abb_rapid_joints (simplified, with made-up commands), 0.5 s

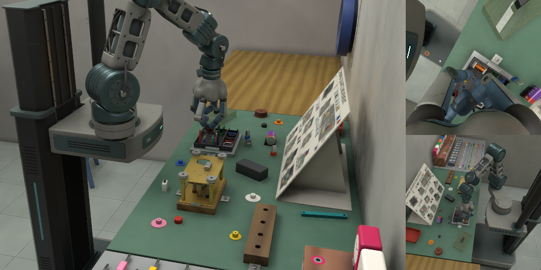R joints 64 -113 13 121 -8 44 65, 324 126 62, -6 9 -99, 98 -17 -7, 8, tips 0 -13 157, -23 0 98, 0 14 157, -21 0 124. Torso joints 534. Base. Camera 650 -1205 617, -23 89 -40, 97 26 2
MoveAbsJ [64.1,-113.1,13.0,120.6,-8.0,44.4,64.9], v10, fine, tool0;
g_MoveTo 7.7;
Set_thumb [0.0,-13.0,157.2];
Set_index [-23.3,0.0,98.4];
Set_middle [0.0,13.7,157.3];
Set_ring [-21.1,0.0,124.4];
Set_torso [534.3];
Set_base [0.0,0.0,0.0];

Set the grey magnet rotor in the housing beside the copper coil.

MoveAbsJ [63.9,-113.7,14.2,121.2,-7.9,42.5,66.6], v30, fine, tool0;
g_MoveTo 0.0;
Set_thumb [0.0,-11.1,156.9];
Set_index [-23.4,0.0,98.1];
Set_middle [0.0,9.9,155.8];
Set_ring [-20.9,0.0,124.2];
